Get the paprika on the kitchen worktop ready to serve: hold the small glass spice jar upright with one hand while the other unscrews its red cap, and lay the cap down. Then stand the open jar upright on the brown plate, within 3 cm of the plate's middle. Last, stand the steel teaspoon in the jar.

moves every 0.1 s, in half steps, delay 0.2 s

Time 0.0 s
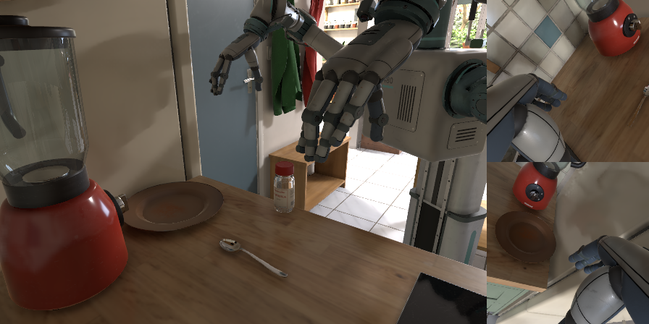C521 R495527454500600500412500452093t515490622i521603619m504605623r487605619l472601598e546489548 L529528342501600500588500548093t515510622i521397619m504395623r487394619l472398598e633505338

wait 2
Li501500500r500508502l500502501
Li502500500m501500500r500536501l501519507
Lm502500500r501558485l504543503
Li502500500r503562465l509561482
Lr504541461l509550468
Lr503518471l507528470
Lr501503488l503508483
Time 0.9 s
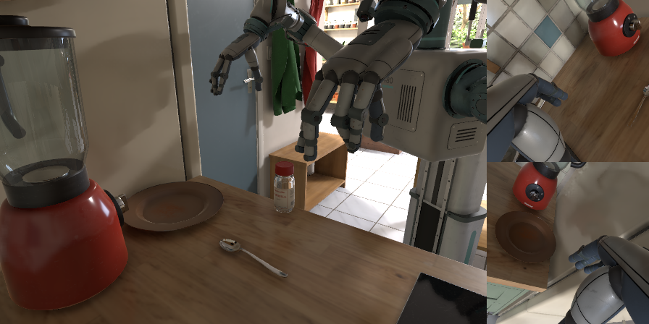C521 R495527454500600500412500452093t515490622i521603619m504605623r487605619l472601598e546489548 L529528342501600500588500548093t515510622i523397619m506395623r488451609l475440603e633505338

Rt500501500i500499500m500499500r500499500l500499500 Lt500499500i500501500m500501500r500501495
R502506495495498498500t500512500i500490503m500488500r500488500l500492504 L499500504498500505500t500488500i500510503m500512500r500501497l501500497
R503516486488496491500t500511502i500495502m500497501r500494500l500496502 L497502510492502513500r500501497l501500498e508528493
R507526478480494486500t500504500m500496500 L497502514486502520500t500489500m500512500e509542490
R509532471475492484500t500503500i500497501m500496500r500497499l500497502 L495504517484502525500t500488500i500510502m500511500e518546491
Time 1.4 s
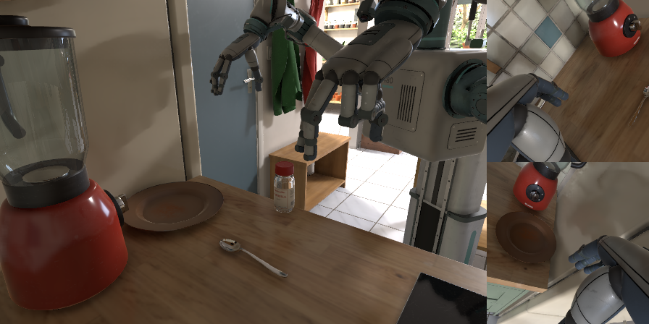C521 R495528454501600499412500452093t515493622i521601620m504603623r487603620l472600599e546490549 L529528342499600499588501548093t515507622i524399620m506398623r491468580l481467572e634506338

R511534471472494482500t500500499i500496501m500497499r500496500 L495504521482504528500m500506500e523544494
R513536470472494480500t500502499i500496501m500497499r500496500l500499500 L495502523483508530500t500490500i499505501m500504500r500501498l501500499
R513536470470494481500t500504500i500497501m500499500l501499501 L495502523483510530500t500500499i500503500m500504500r500500499l501500500
R512536468470496481500t501520499i500490501m500494500r500499500 L495506523483510530500t500501500l500500501
R513534470470498481500t500501500i500499500m500499500 L495506523485512529500t500502500i500503500l500500501
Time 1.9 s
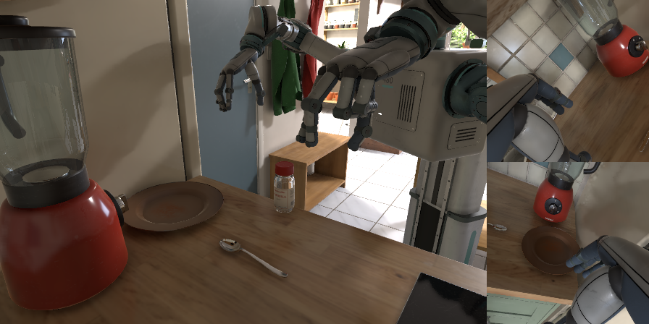C521 R498536446517596477416502446079t515500622i521594622m504596623r488595619l471594602e543497551 L527528347476596485586529542062t515490622i524413623m506413623r491469578l482467570e639517336

R513536470470498481500t500510500i500495501m500495500 L494506524485514529500t500499500
R513536472468500482500t500490500i500505499m500501500 L494504524486516526500t500496499i500502500m500504499
R513534472468502482500 L496504525486518526500t501481497i499509500m500511498r500501496l501500498
R512532474470502483500 L496506525488520526500t500499500i500499500m501500500r500501500l501500500
R513534472470504483500 L496506525487522524500t500492500i500503500m500502500r500501498l501500499
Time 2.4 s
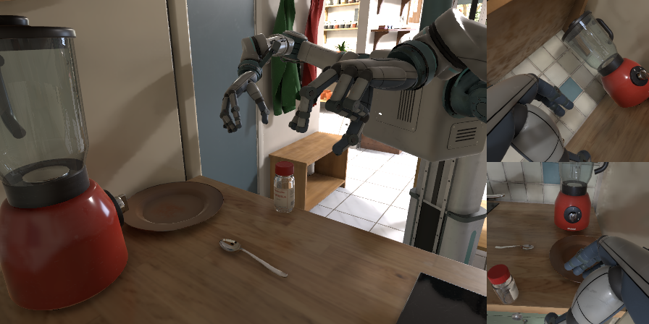C521 R502546436534581452417501444065t515510623i521589623m504591623r488594619l472593603e541506554 L524529353449582476578556525057t515489622i524416623m506417623r491468578l481468570e645531337

R513534472468506482500 L496508525487524522500t499509501i501496500m500494501r500500501l500500502
R514532474469506484500 L496506525488526521500
R513532476470506483500 L494506525490528519500
R513534476470508483500 L494506525489528517500
R513532476470510483500 L495506523489528517500
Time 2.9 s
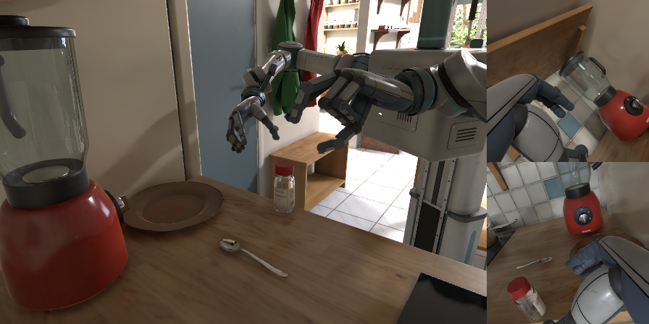C521 R506554428543557430415499447075t515502622i521592622m504593623r488594619l472593603e538515554 L522530360427566480567574502052t515485622i524418623m506419623r491469578l481468570e652544341

R513532476470512483500 L495506523488530515500
R512530479473512484500 L497506522491528512500e512474498
R509524484479510488500 L498504518493522509500e511462494
R507516491487506492500 L498502513495516504500e502472495
Le501490497
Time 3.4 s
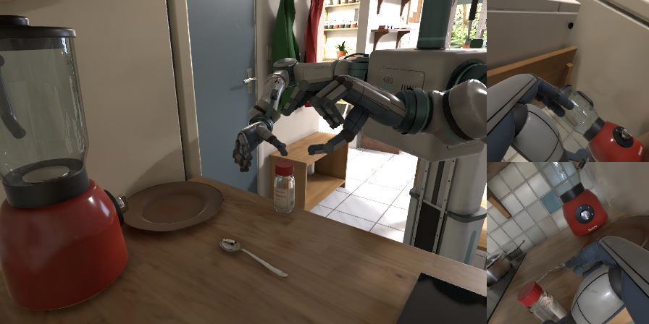C521 R510561421543529414411499455075t515502622i521592622m504593623r488594619l472593603e536531553 L521531367416553495553582477056t515488622i524417623m506417623r491469578l481468570e656545344

hold
hold
R501502497t500502500i500499500m500499500r500499500l500499500
R504506488t500506500i500495501m500495500r500495500l500496502
R508510476i500496501l500497501
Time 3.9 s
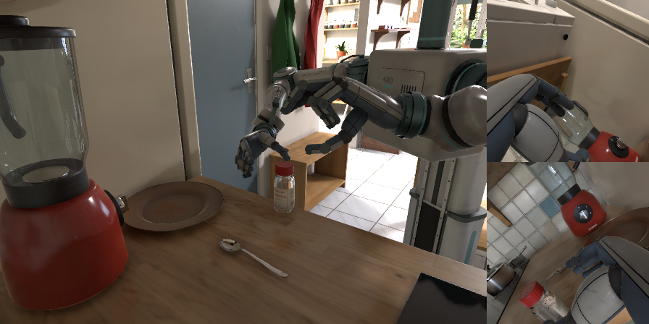C521 R511563419541523412409500458075t515502622i521592622m504593623r488594619l472593603e537536553 L521531369414552500550582472056t515488622i524417623m506417623r491469578l481468570e656542343

R513516466i500495501m500495500r500495500l500495502
R517520458m500497500r500497500l500497501
R518522455t499502500e465484451
R518520455t500506500i500497500m500498500
R516516462t500501500i500499500m500499500r500499500
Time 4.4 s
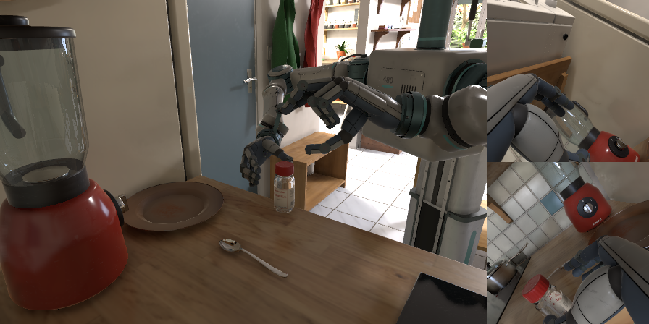C521 R514566412541523412409500457064t516508622i521587623m504587623r488588619l472588605e531534546 L521531369415552500550582472056t515488622i524417623m506417623r491469578l481468570e656542343

R511514471t500508499i500497500m500496500
R505508485t500498500i500501500m499500500
R503502497m500501500
Ri500502500m500502500
hold
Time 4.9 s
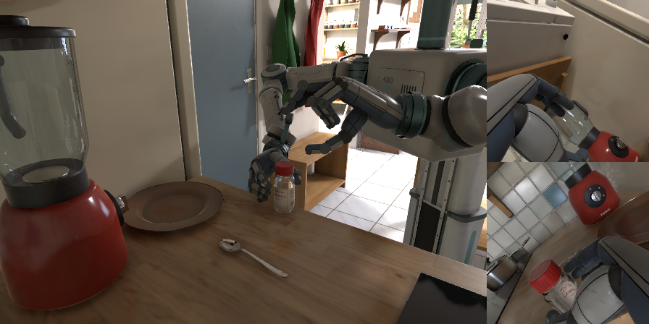C521 R517571403541523412409500458055t515514622i521584623m504584623r488587619l472588605e525532536 L521531369415552500550582472056t515488622i524417623m506417623r491469578l481468570e656542343

Rt500506500i500497500m500494500r500494500l500495501 L500502500498502501500
Rt500513500i500491500m500488500r500488500l500489503 L498504505496510501500
Rm500488500r500488500 L498506511494516502500
Ri500492500m500495500r500494500l500493502 L497506514492520503500e495444491
Rt500491500i500493500m500495500r500495500l500495501 L497504516492522503500e490448489
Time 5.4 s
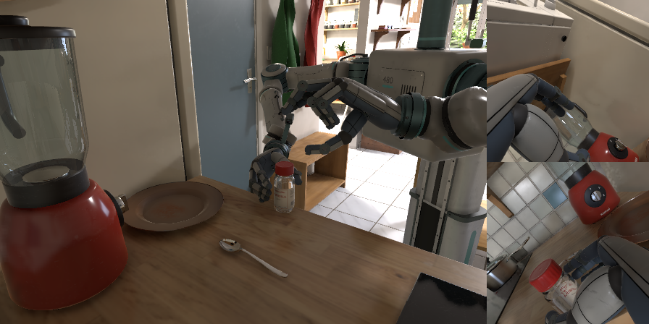C521 R517570403541523412409500458052t515515622i521582623m504581623r488582620l472583606e525532536 L520532370414551502548582469056t515488622i524417623m506417623r491469578l481468570e656539342

Rt500505498i500498500m500495499r500499500l500498500 L496506518494522500500
Rt502522493i499492499m500492498 L497506520492526501500
Rt503536486i499486497m500490496 L497508522487530500500
Rt502530489m501489496 L496510525487534498500
Rt502530489i500479495m501481495r500492500l500493500 L496508525488534496500
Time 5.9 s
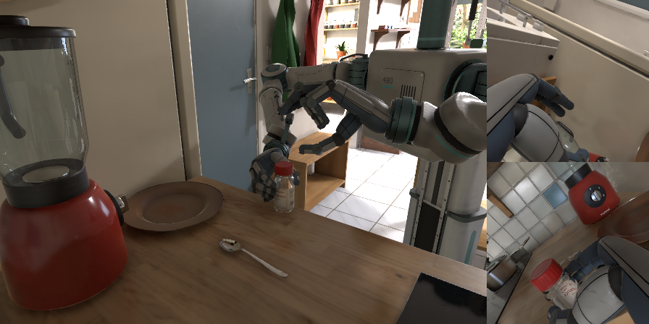C521 R517570403541523412409500458038t516520622i521574623m504573623r488574620l472575608e525532536 L520533375415550516538580454056t515488622i524417623m506417623r491469578l481468570e653527340

Rt501526491i500480496r500491500 L495510523487534492500
Rt501524492i500484497m500482496r500495499 L495510523486532490500
Rt500522493i500489498m500488497r500495499 L497508522486532490500
Rt499517496i500493499m500491498r500497499 L497508522484532491500
Rt498512497i500496499m501492498r500499500 L497508522483530489500
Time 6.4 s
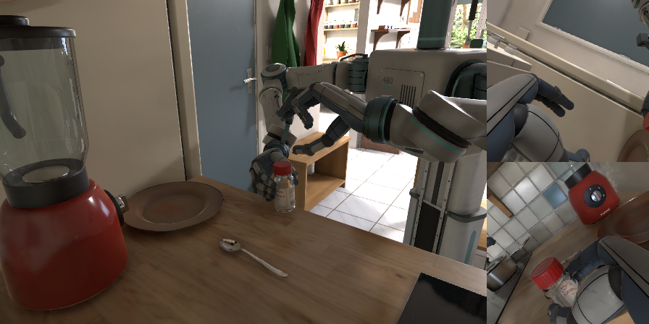C521 R517570403541523412409500458036t517520622i521572623m504571623r487570620l472568608e525532536 L519536382426558535524571434056t515488622i524417623m506417623r491469578l481468570e643527336

Rm501491497 L495508523483528487500
Rt499525492i500489498m501488496r500498499 L495508523483528487500
Rt502538485i500482496m501484495r501495499 L497508522482528485500
Rt502540484i500481496m500484495 L497508522480526486500
Ri499481496m500483495l500499500 L497508522477526485500
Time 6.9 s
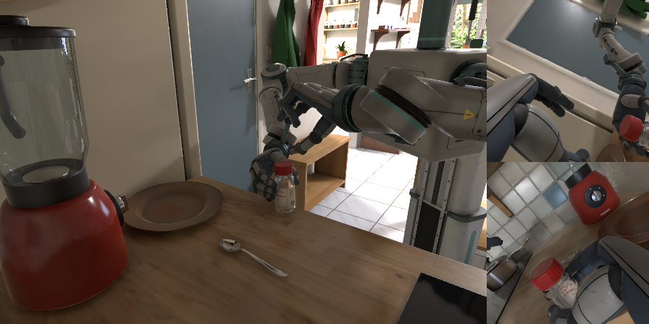C521 R517570403541523412409499458037t516519622i521572622m504571623r487570620l472568608e525532536 L519539389445571543509557418056t515488622i524417623m506417623r491469578l481468570e628528334

Rm500482494 L497510522477526485500
Rt502539483i499480495 L495510523477524485500
L495508521477522483500e438492512
L497508520477522483500
L497510520475522484500
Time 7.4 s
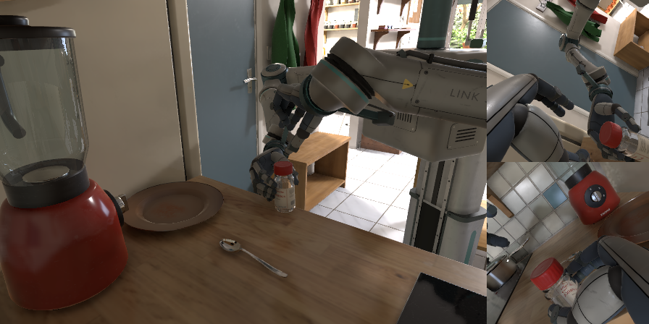C521 R517570403541523412409499458035t516520622i520571623m503571624r488570620l472567608e525532536 L519542395466586539495539408056t515488622i524417623m506417623r491469578l481468570e612525335

L497508520473520484500
L497508520473518484500
L497508520473518484500
L497512520474518486500
L498516518474516488500
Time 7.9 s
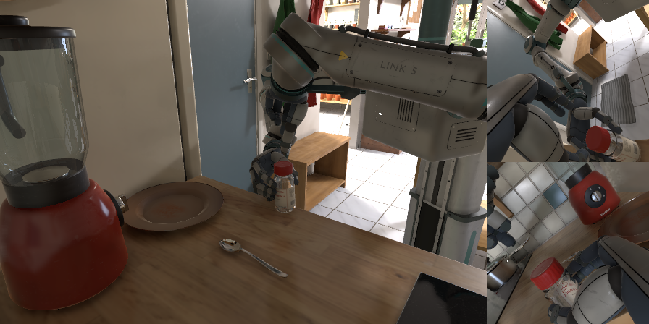C521 R517570403541523412409499458035t516521622i520571623m503571624r488570620l472567608e525532536 L519545400487597521481518404056t515488622i524417623m506417623r491469578l481468570e595520341

L500522511478514491500
L499524504485508493500
L501518502492504496500
Rt501539483r500495499
hold
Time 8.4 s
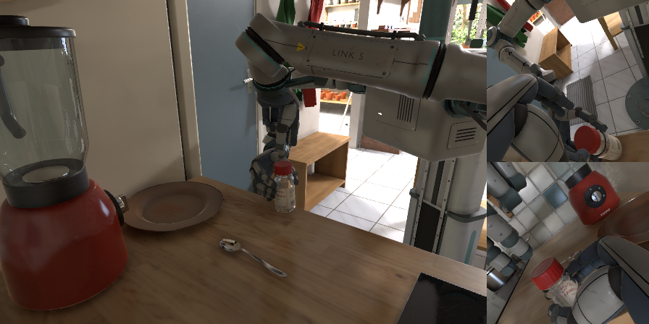C521 R517570403541523412409499458035t516521622i520571623m503571624r488570620l472567608e525532536 L519550403499600501468501405056t515488622i524417623m506417623r491469578l481468570e585515347

hold
L497510499i500498500m500501500
L496520499t501492499i499502500m500505499r500500498l501500499
L496526499t500498500m500501500r500499500l501499500
L494530500i500502499r500499500
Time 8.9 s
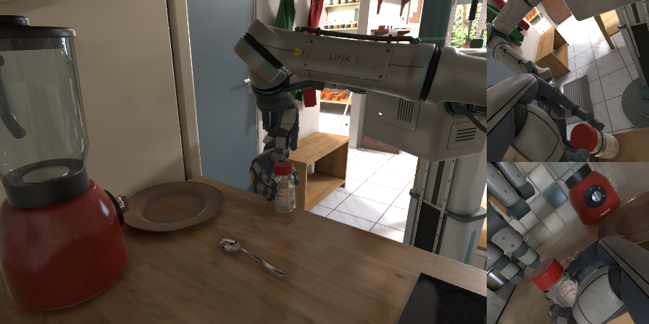C521 R517570403541523412409499458035t516521622i520571623m503571624r487570620l472567608e525532536 L519552403500600500468500405056t515488622i524416623m506418623r491469578l481468570e585515347

L494528500t500501501i500498500m500500501r500500501
L494524500t501489499i500503500m500506499r500501497l501501498
Rt500539484m502481493 Lt500501500i500501500m501500500r500501500l500500501
L500504500m500498500l500500501
Le498506501
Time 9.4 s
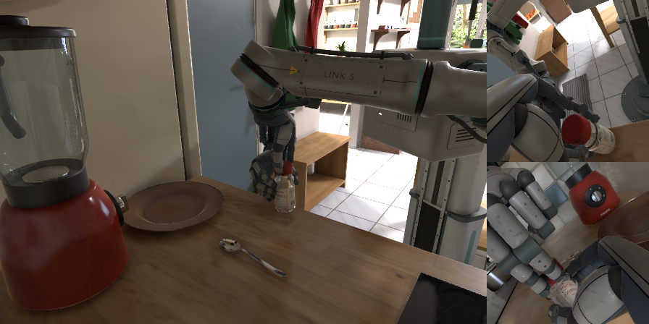C521 R517570403541523412409499458035t516521622i520571623m503571624r487570620l472567608e525532536 L517559403500600500468500405045t515481622i523419623m506422623r492469577l482468569e584518347

Lt500493500i500505500m500505500
Lm500505500
Li500505500m500505500
Lt500501500i500505500m500505500
Lt500506500i500501500m500501500
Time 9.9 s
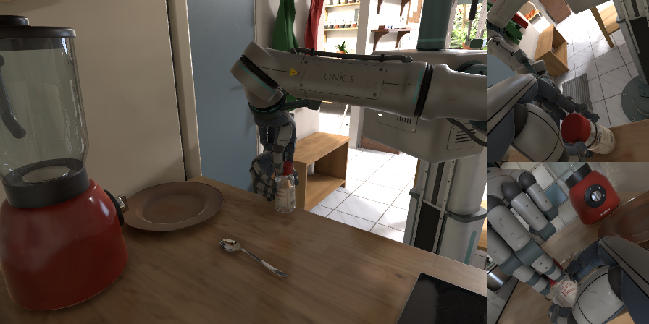C521 R517570403541523412409500458035t515520622i521571623m505571624r487570620l472567608e525532536 L517559403500600500468500405039t515478622i524423623m506424623r491469578l482468570e584519347

Lt501494498i500507499m500507498r500500498l501500499
Lt502478494i499513498m500513496r500501496l501501497
Lt504465487i498520496m499519494l502501496
Lt503471489i498517496m499515495r500501496l502501496
Ri500482496m500481493 Lt502476492i498515497m500513496r500501496l502500496
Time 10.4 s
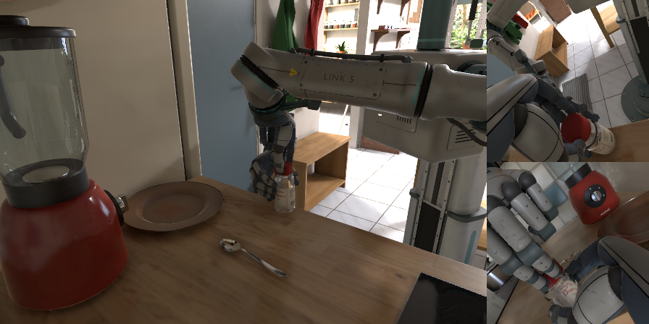C521 R517570403541523412409500458035t515520622i521571623m505571624r487570620l472567608e525532536 L517559403500600500468500405032t516476621i524429623m506430622r492469576l482468569e584519347

Lt503468486i498520495m500517493r500501496l502500496
Lt504465485i498521495m500518493r500501496l501501496
L500500500500488500500t504463483i497523494m499520492r500501496l501501496
L500500500500466500500m499521492r500501496l500501496
L500500500500450500500r500501496
L500500500500444500500t507463483r500501496l500499498
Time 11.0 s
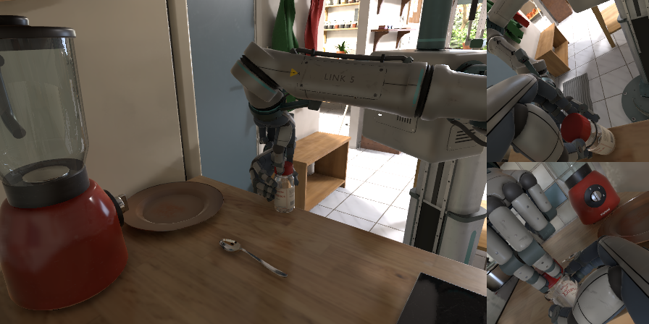C521 R517570403541523412409500458035t515520622i521571623m505571624r487570620l472567608e525532536 L517559403500600500471500404030t515476621i525430623m506431622r492471571l484470561e584519347

L499500498500444500500e544504476
R502502499500500500500 L497500499501444502500t514462483r500500497l500499499
Rt502538485i499480495m500479492r501493498 L497500499501442502500t517462482i497520494m499522490
L499500498500442500500
R500502500 L499500496500442500500t520462482m499523490r500499498
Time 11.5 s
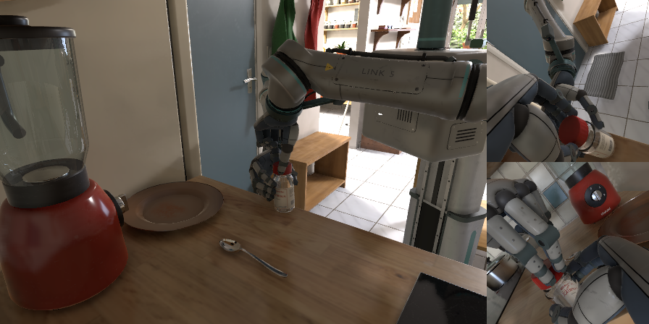C521 R517570403542523412410500457036t515521622i521572623m505572624r487571620l472567608e525533536 L517559403500600500520500402029t505475621i524433623m506430623r492472566l483469558e595519341

L497502499500442500500
Rr500495499 L500502500500438500500i496521494m500520492r500499498e533492490
L501502502500426500500t505461482i496522494m500517493r500500498
Rt503540484i499483496 L501502504500418500500
L501502504501414502500e506474504
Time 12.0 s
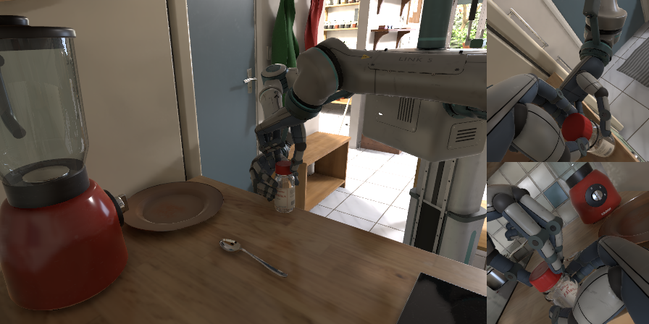C521 R517570403542523412410500457035t514520622i521570623m504571624r488570619l472567608e525532536 L517559402500600499569499427029t521476622i524430623m505434622r492471565l483469557e605516338

L499504503501414502500t501462482
L499504503500412500500
L499504503500414500500
L498504501500412500500e447444540
L498504501499414498500t502462482
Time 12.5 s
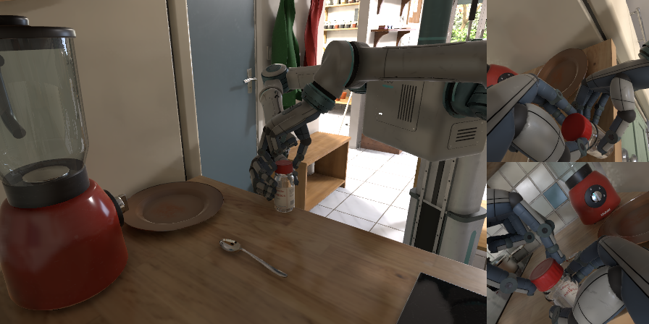C521 R517570403542523412410499457035t514520622i521570623m504571624r487570619l472567608e525532537 L518559402500600500600500498029t519476622i523430623m505433622r492471564l483469557e605507340

L498504501497414499500
L498504501497414499500e442428580
L498504501499412498500
L498504501499432498500
L500504500497468499500e478480540
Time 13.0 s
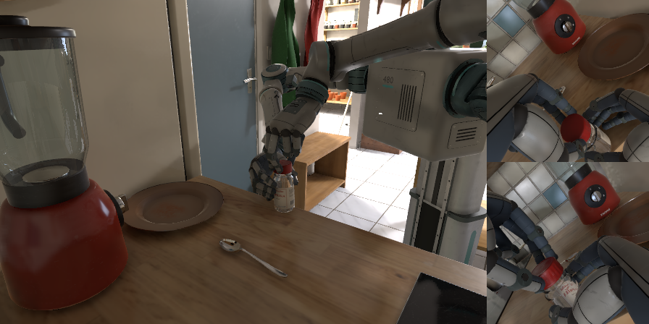C521 R517570403541523412410500457035t515520622i521571623m504571624r487569619l472567608e525532536 L517558403499600501570500571030t516476622i524430623m505433622r492471564l483469557e591489355

hold
hold
L498504501501500497500
L499504503
hold
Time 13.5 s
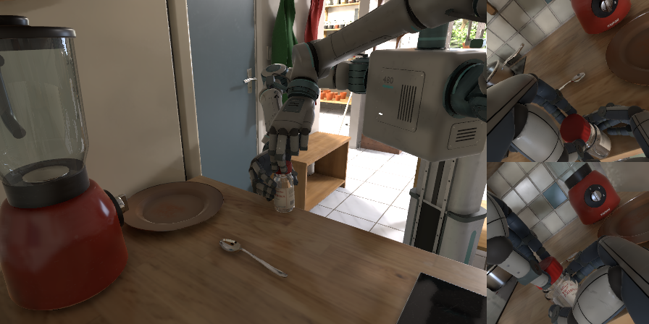C521 R517570403541523412410500457035t515520622i521571623m504571624r487569619l472567608e525532536 L517558402499600500545501589030t516476622i524430623m505432622r492471564l483469557e586482364

Lt502479494i499511498m500510497
Lt500501500i500501500m500501500r499500500
Lt500502500i500498500m500498500r500500499
Lt500504500i500496500m500496500r500500499
Lt501508500i500490500m500489500r500500503l500500502
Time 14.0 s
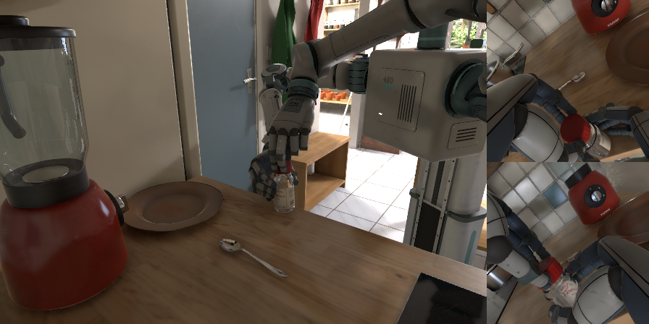C521 R517570403541523412410500457035t515520622i521571623m504571624r487569619l472567608e525532536 L517558402499600500545500589031t515477622i524430623m505432623r492471564l483469557e586482364

Lt500511500i500488500m501485500r499499506l500501506
Lt500506500i500493500m501489500l500499507
Lm501496500l500500507
L500500500499522498500t500498500m500501500r500498505l500499507
L500502500499562498500m500502500r500498505l500499506e529548434
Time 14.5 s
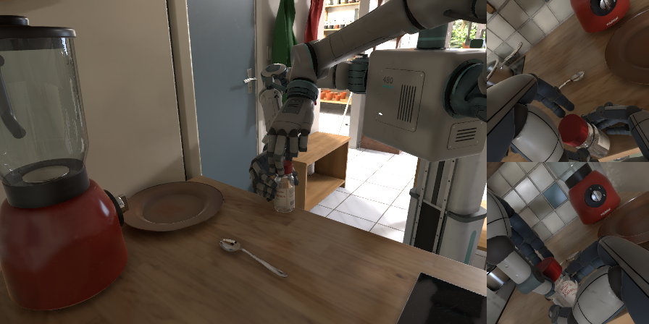C521 R517570403541523412410500457035t515520622i521571623m504571624r487569619l472567608e525532536 L517559403500600500545500589055t515488622i524418623m506417623r492471570l483470561e586483364

L499502498500592500500r500499503l500498505
Rt503539484m501479492 L501500496501600502500r500499503l500499502
L502500499501598502500l500499502e565586421
L501500502500596500500
L499500498500594500500l500500502
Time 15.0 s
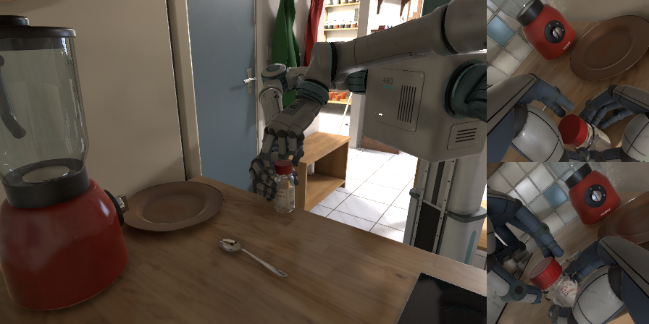C521 R517570403541523412410500457035t515520622i521571623m504571624r487569619l472567608e525532536 L517559403501600500587500549052t515486622i524419623m506418623r492469576l482468569e595496348

L499500498503594501500
L499500498503592501500e527548480
L497500499501592502500
L497500499500590500500e486536497
L498498501502596499500
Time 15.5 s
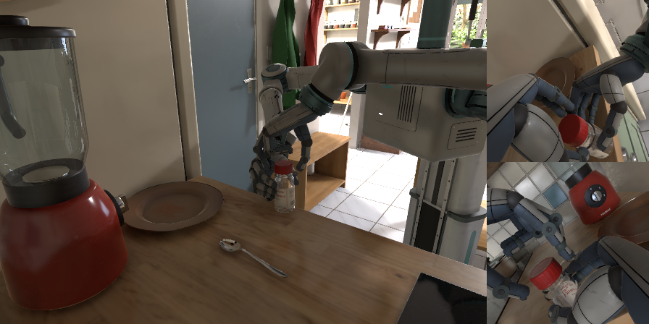C521 R517570403541523412410499457035t515520622i521571623m504571624r487569619l472567608e525532536 L518559403500600499593499462052t515486622i524419623m506419623r492468578l482468570e607512338

L500500500502600499500
L500500500500600500500e439518520
L498500501500592500500
L498500501500558500500
hold
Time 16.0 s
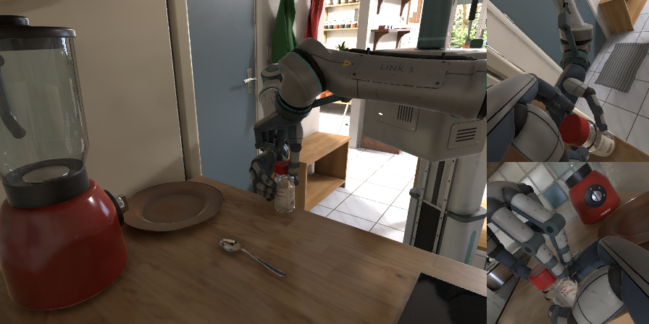C521 R517570403541523412410500457035t515520622i521571623m504570624r487569619l472567608e525532536 L517559402500600500528500404052t515486622i524419623m506419623r492468578l482468570e597519340

hold
Lt500495500i500503500m500506500
L498502501500500500500t500491500i500509500m500510500
L498502501i500509500m500505500
Li500507500m500505500
